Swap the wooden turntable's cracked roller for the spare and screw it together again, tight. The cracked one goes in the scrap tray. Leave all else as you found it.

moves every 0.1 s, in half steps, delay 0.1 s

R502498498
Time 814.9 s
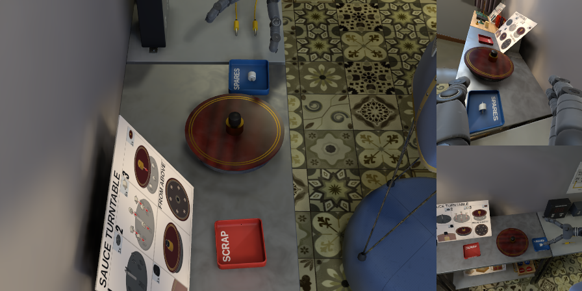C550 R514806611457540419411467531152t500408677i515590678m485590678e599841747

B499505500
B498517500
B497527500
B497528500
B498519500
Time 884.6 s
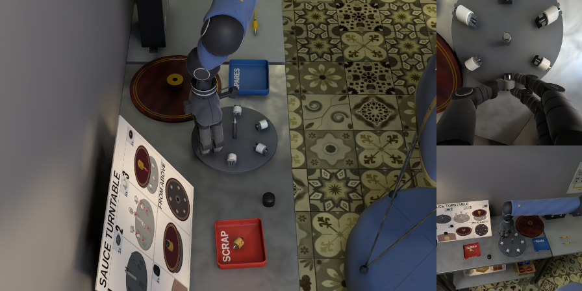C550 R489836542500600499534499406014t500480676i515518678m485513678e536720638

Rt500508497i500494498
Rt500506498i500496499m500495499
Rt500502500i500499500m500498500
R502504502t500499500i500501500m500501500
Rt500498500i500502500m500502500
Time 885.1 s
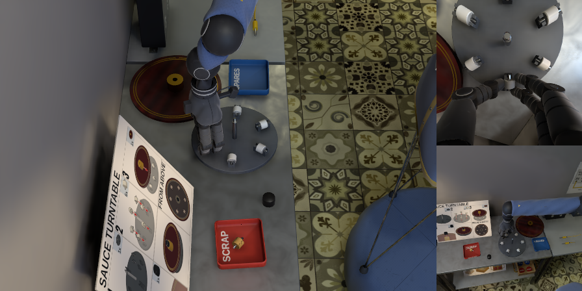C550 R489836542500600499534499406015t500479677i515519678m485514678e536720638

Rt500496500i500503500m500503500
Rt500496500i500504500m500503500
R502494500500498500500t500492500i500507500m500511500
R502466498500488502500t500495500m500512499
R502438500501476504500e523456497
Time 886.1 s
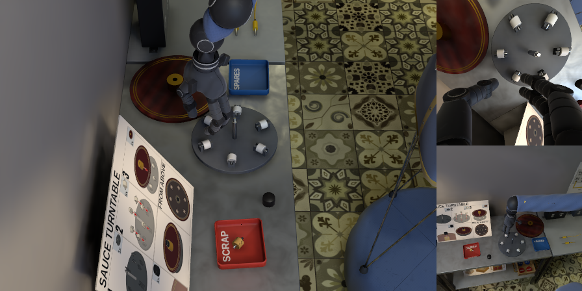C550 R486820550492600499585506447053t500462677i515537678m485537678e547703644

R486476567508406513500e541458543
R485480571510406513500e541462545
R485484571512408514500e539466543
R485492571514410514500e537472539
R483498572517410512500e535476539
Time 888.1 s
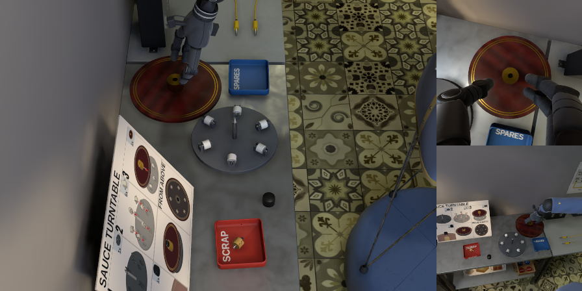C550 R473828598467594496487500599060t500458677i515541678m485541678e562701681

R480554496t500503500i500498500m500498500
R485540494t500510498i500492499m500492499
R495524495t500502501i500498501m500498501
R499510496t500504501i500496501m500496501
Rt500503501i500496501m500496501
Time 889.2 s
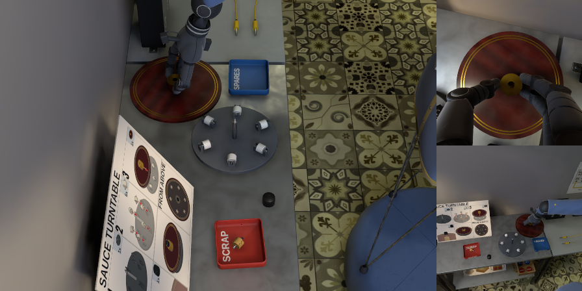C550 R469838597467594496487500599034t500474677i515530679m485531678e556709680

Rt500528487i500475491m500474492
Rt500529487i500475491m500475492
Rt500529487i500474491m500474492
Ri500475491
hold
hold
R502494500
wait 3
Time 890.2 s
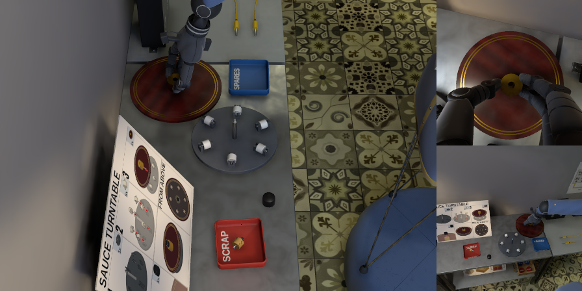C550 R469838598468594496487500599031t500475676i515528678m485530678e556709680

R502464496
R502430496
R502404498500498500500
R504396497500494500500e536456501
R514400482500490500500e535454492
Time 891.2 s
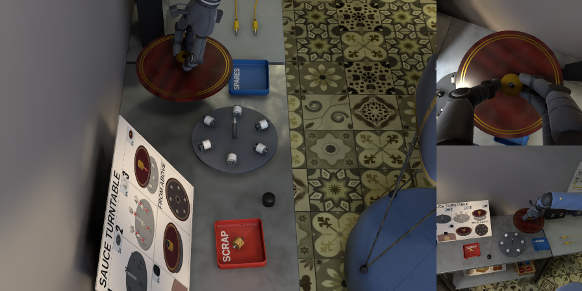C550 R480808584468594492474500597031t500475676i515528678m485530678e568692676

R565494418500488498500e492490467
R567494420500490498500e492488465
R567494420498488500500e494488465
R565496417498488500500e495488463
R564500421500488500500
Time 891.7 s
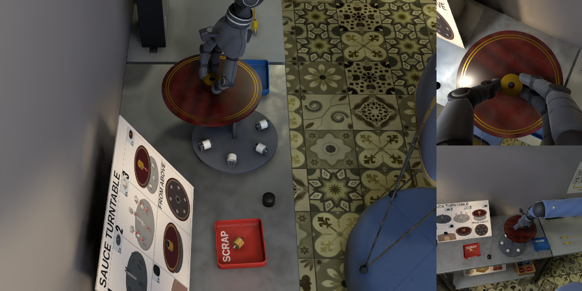C550 R498808563469594488464500593031t500475676i515528678m485530678e567687665

R558506427500488500500
R538520452498492500500
R517530478498494500500
R507520495
hold
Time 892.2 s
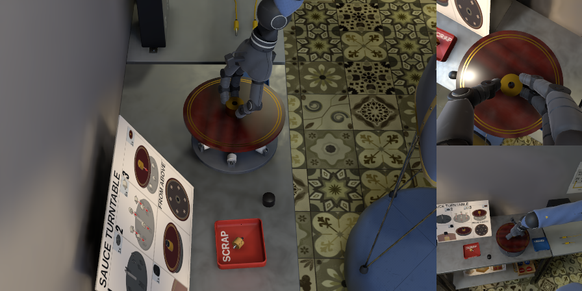C550 R508813550470594486457500590031t500475676i515528678m485530678e563688658

hold
hold
R500496498
hold
R500498500
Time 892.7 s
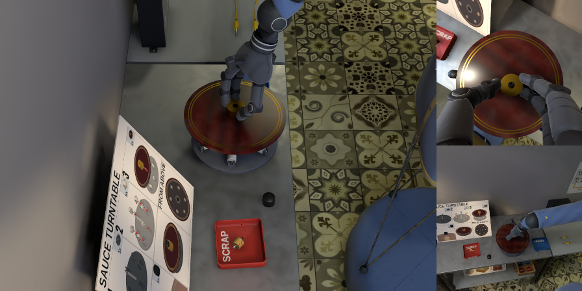C550 R508814550470594485457500590031t500475676i515528678m485530678e563689659

R500498500
R500498498
hold
hold
hold
R506500499
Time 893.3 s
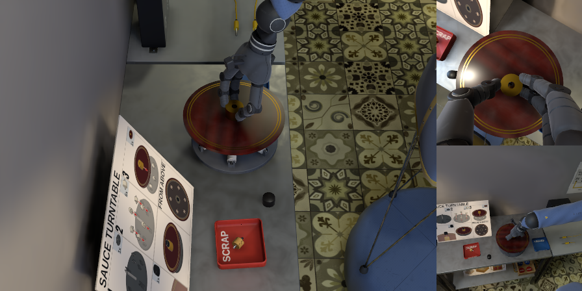C550 R508814550470594485457500590031t500475676i515528678m485530678e563689659

R508506501
R506510501
R502512498e495504495
R502512498
R502510498
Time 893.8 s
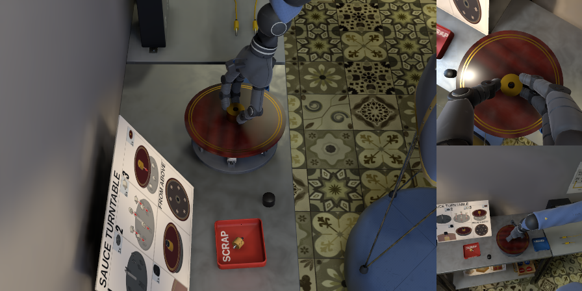C550 R508818551470594485457500590031t500475676i515528678m485530678e562690658

R502508498
R502508498
hold
hold
hold
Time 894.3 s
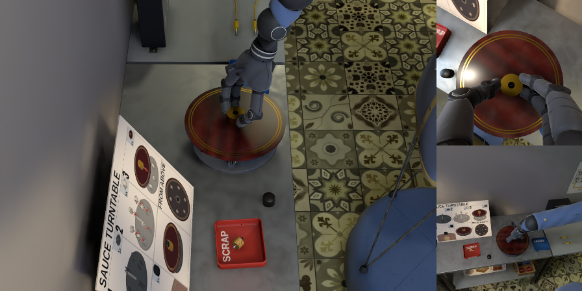C550 R508820551470594485457500590031t500475676i515528678m485530678e561691658

hold
hold
R504494497
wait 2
R504504499
R504512499
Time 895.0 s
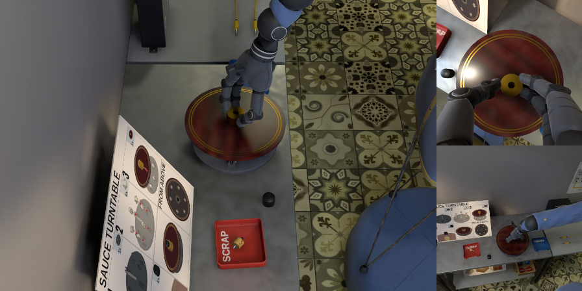C550 R509820550470594485457500590031t500475676i515528678m485530678e560691658

R504520499
R504522499
R504522499
R504518499
R504514499
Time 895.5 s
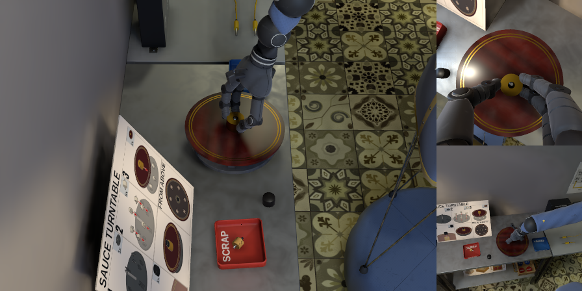C550 R508826550470594485457500590031t500475676i515528678m485530678e557694657

R506510499
hold
hold
hold
Rt500515494i500487496m500486496
R506496499t500499500i500499500m500499500
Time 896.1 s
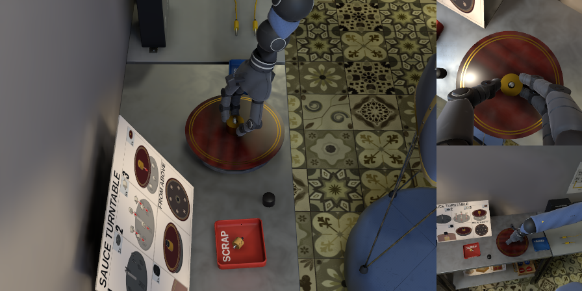C550 R508828550470594486457500590031t500475676i515528678m485530678e556695656

Rt500498500i500501500m500501500
R504492499t500498500i500502500m500503500
R504464499t500497500i500503500m500503500
R505436493502496498500t500501500i500499500m500500499e530466502
R512430469509486495500t500494500i500503499m500503500
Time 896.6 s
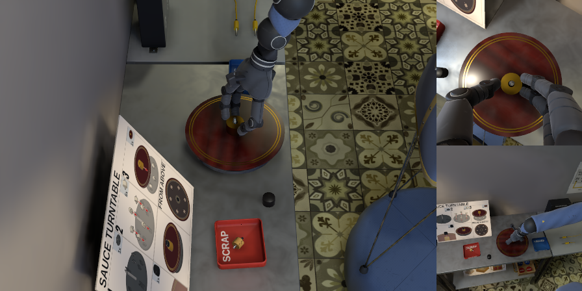C550 R509823550470594485457500590039t500471676i515532679m485533679e560691657

R520440438515476490500i500502499m500501500
R527462415516472488500m500501500
R532484403514470488500
R535502402514470488500t500499500m500499500e487496394
R535514402512470487500e488502388
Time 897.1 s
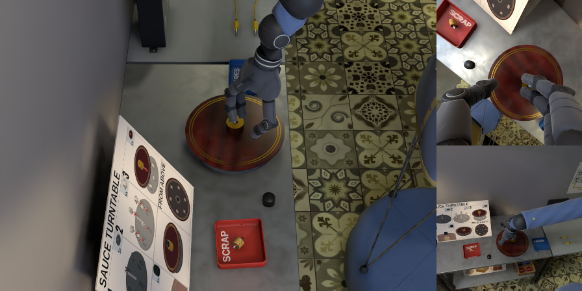C550 R516813531482598492437495577046t500466676i515534678m485534678e561685633

R535526402510470487500e484514391
R534536406510470487500e479526395
R531546413510472487500e477534398
R528554425508472487500e477538408
R516554454503480490500e478536439
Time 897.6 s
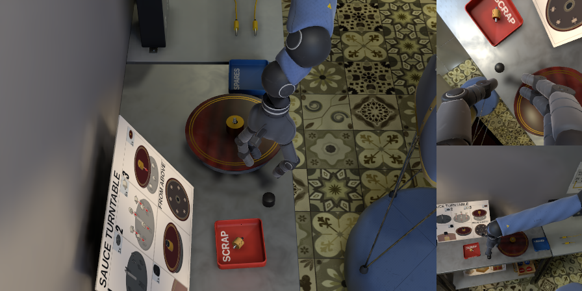C550 R525823507496600499417497556046t500465676i515534678m485533678e557691604

R506546483501488494500e479530471
R502526500500494498500e485518492
hold
hold
hold
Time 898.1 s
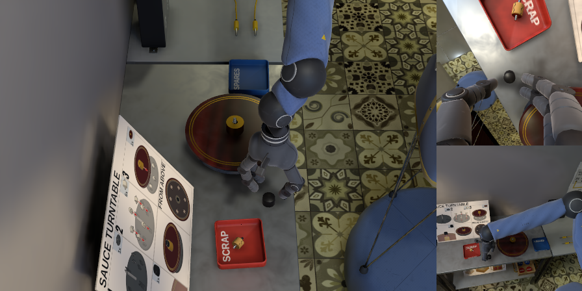C550 R527831503500600501413499549046t500465676i515534678m485533678e554694600

R502522498
R504544497498500498500t500504499i500498499m500497499
R502548496t500502500i500498500m500498500
R502536500t500505499i500496500m500496499
R504522501t500502501i500498501m500497501
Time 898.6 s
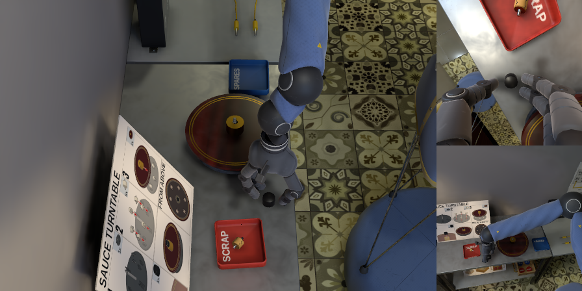C550 R527840503501600500413501549042t500468676i515532677m485532678e550700599

R502510500t500504500i500496500m500496500
R502502500t500504500i500496500m500496500
R502500500t500505500i500495500m500495500
Rt500504500i500495500m500495500
Rt500504500i500496500m500495500
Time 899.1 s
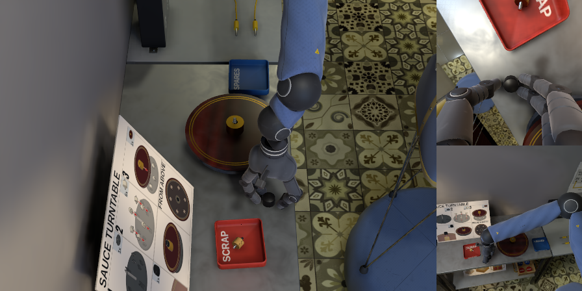C550 R527842503500600500413500549030t500474676i515527678m485526678e550701599

Rt500504500i500495500m500495500
Rt500504500i500495500m500495500
Rt500499500m500500501
Rt500508497i500494498m500494498
R502494498t500520492i500486495m500485495
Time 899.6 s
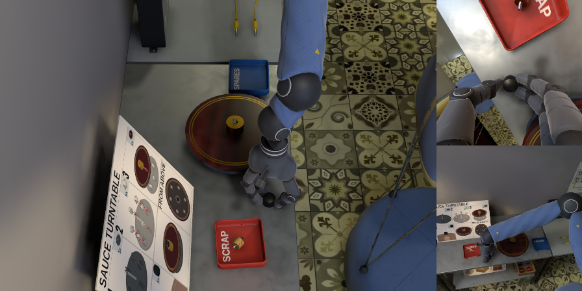C550 R527842503500600500413500549024t500476676i515522678m485522678e550701598

R502466498t500530486i500479491m500477491
R500430502i500479491m500478491
R494412519t500528487i500477491m500477491
R487412539t500528487i500478491
R476430565
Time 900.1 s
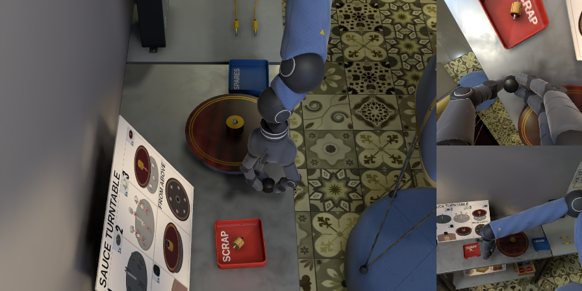C550 R525825507500600500413500549019t500479675i515521677m485520677e556692606

R469452585
R464466596
R463468598
R463472598e521478569
R464474596e522480563
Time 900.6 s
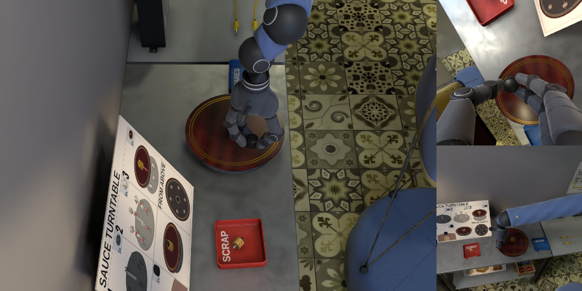C550 R515816532500600499413501549019t500479675i515521677m485520677e561685627

R464478594e518488563
R467488589
R479514556
R493534521
R500528500
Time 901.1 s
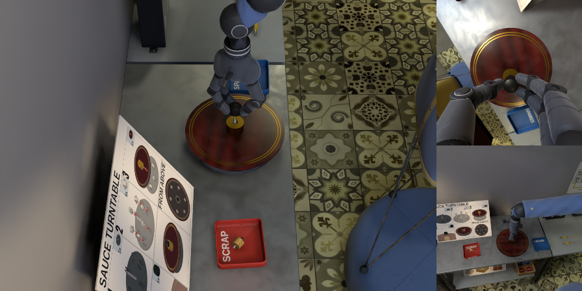C550 R508817551501600499413501549019t500479675i515521677m485520677e562685640

R502508496502500502500
hold
hold
R501502494
R501506490502500500500
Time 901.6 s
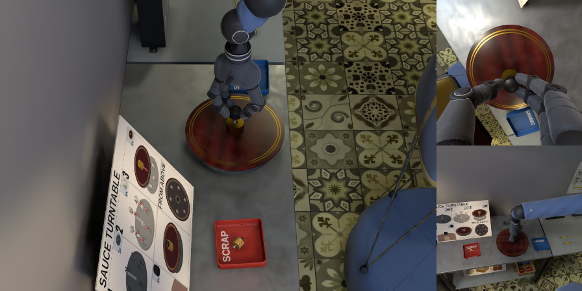C550 R508818551500600500413500549019t500479675i515521677m485520677e562685639

R501508492
R501508496
R502508500
R502508498
R502508498
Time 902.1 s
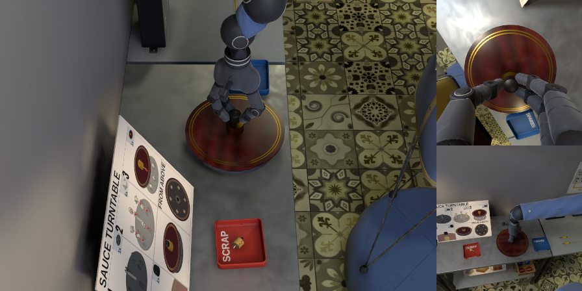C550 R508820550500600500413499549018t500479675i515521677m485520677e560686638

hold
hold
R502498498
R502492498
R502490498
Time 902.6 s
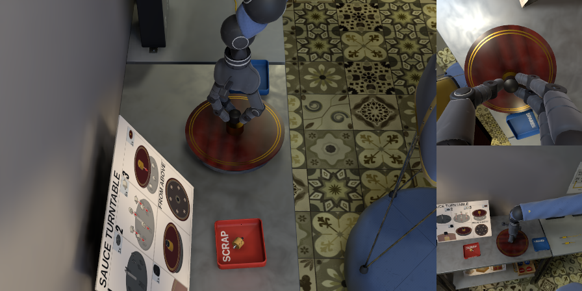C550 R508820550500600500413500549019t500479675i515521677m485520677e560686638

R502488498
hold
hold
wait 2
R501500496
R501502496
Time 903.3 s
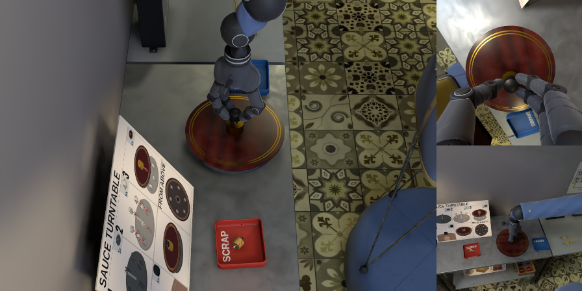C550 R508819550500600500413500549019t500479675i515521677m485520677e561686638

R502506496
R502508496
R502508498
R502506498
hold
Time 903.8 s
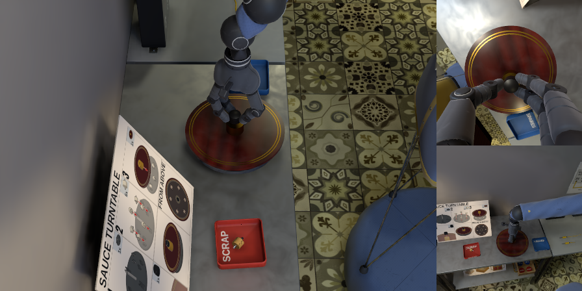C550 R508820550500600500413499549018t500479675i515521677m485520677e560686638

hold
R502498498
R502492498
R500490498
R502488498
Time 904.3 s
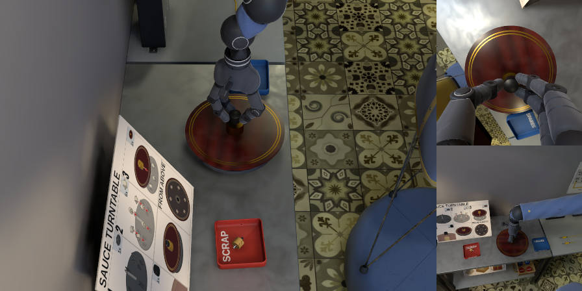C550 R508820549500600500413500549018t500479675i515521677m485520677e561686638

R502492498
hold
hold
hold
R502498500498500500500
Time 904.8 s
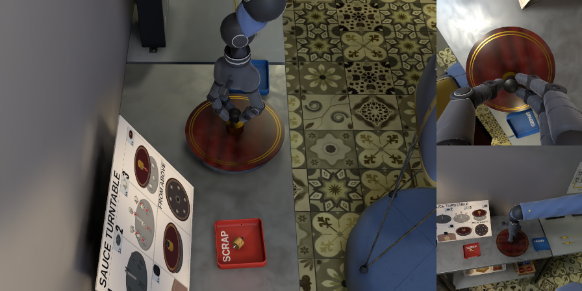C550 R508819550500600500413500549018t500479675i515521677m485520677e561686638

R504500502
R504502501
R502506498
R502510496
R502510498
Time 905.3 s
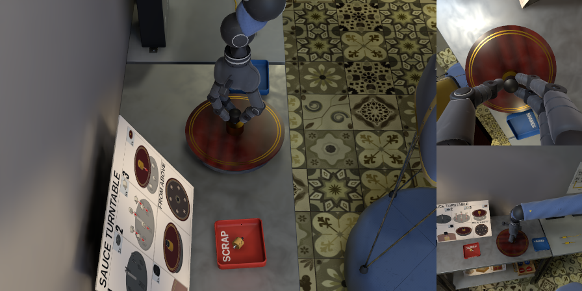C550 R508820550500600499413500549018t500479675i515521677m485520677e560687639

R502506498
hold
hold
R502498498
R502492498
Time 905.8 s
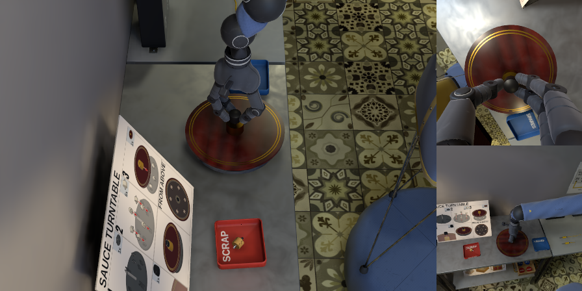C550 R508820550500600500413500549018t500479675i515521677m485520677e560687639

R502490498
R502488498
hold
hold
hold
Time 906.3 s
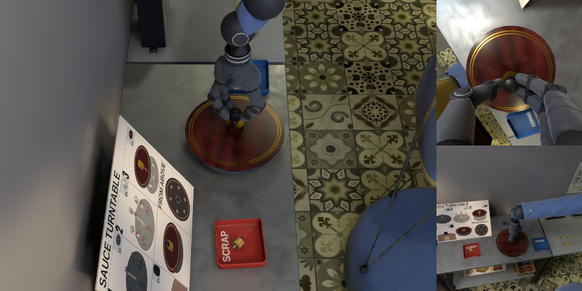C550 R508819550500600499413500549018t500479675i515521677m485520677e561686639

R500498498
R498500498502502498500
R498502498
R500506498
R502508498
R502510498
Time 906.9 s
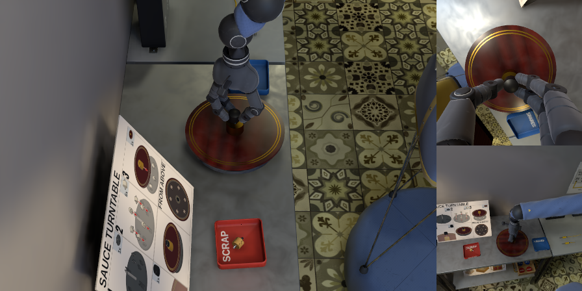C550 R508820550501600500413501550018t500479675i515521677m485520677e560687638

hold
hold
R502498498
R502492498
R500490498
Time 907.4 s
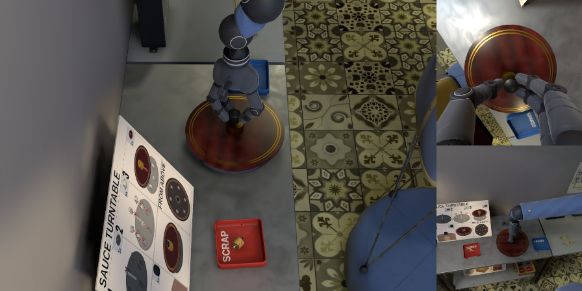C550 R508820550501600500413501550018t500479675i515521677m485520677e560687638

R500488498
R502492498
hold
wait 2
R503498494500498502500
R503500492
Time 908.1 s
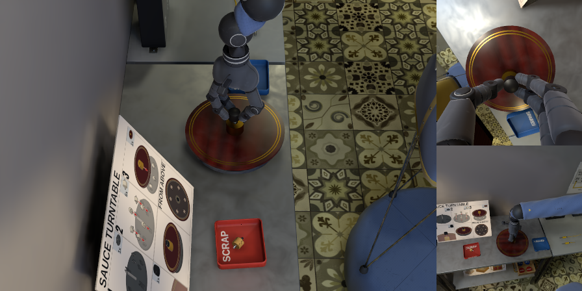C550 R507819550501600500413501549018t500479675i515521677m485520677e560686638

R503502494
R501506496
R500508498
R502508498
R502506498
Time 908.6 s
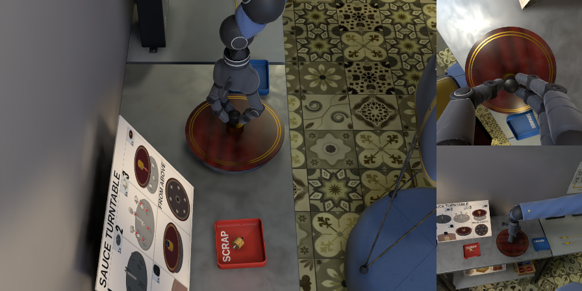C550 R507820549500600500413500549018t500479675i515521677m485520677e560687638

hold
hold
R502498498
R502492498
R502488498e506492497
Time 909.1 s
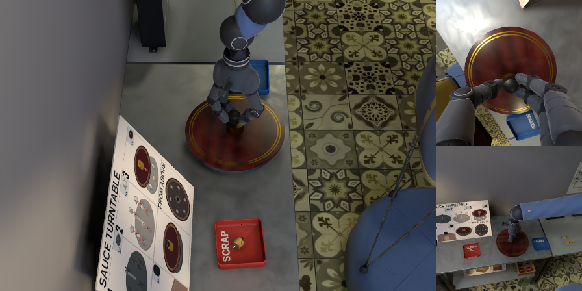C550 R507820549500600500413500549018t500479675i515521677m485520677e560687638

R502488498e506492497
Re500498498
R502496498
hold
hold
R504498499
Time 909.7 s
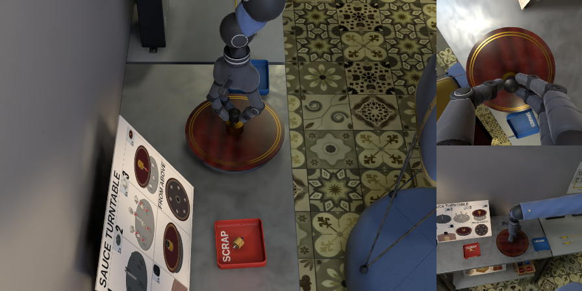C550 R508819549500600500413500549018t500479675i515521677m485520677e561685638

R508500501
R506504501
R502506498
R502508498
R502508498
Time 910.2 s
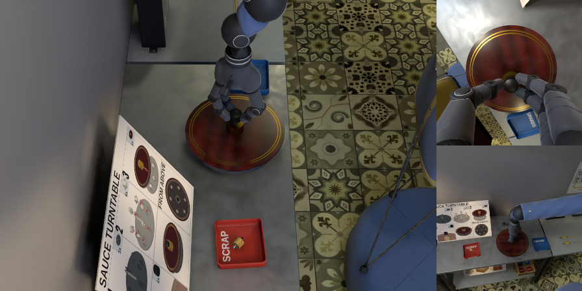C550 R508820550500600500413500549018t500479675i515521677m485520677e560686638

R502506498
hold
hold
R502498498t500527488m500477491
R502490498
R502488498
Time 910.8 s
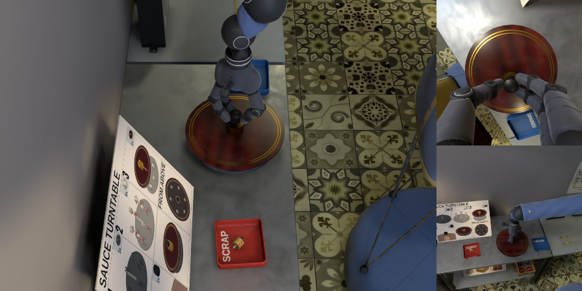C550 R508820550500600500413500549018t500479675i515521677m485520677e561686638

R502488498
hold
hold
hold
R498498500
R496500503
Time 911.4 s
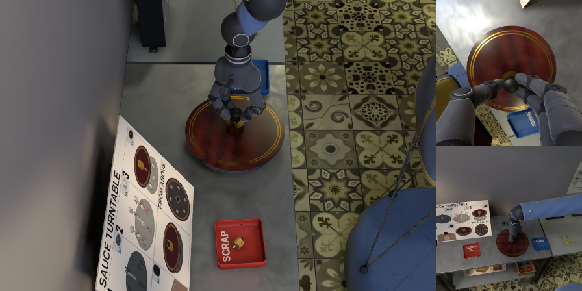C550 R508819550500600500413500549018t500479676i515521677m485520677e561685638

R496504501
R500506498
R502508498
R502508498
R502506498
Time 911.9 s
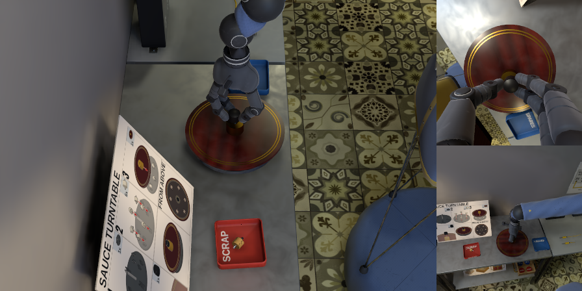C550 R507820550500600500413500549018t500479676i515521677m485520677e560686638

hold
hold
R502498498
R502492498
R502490498
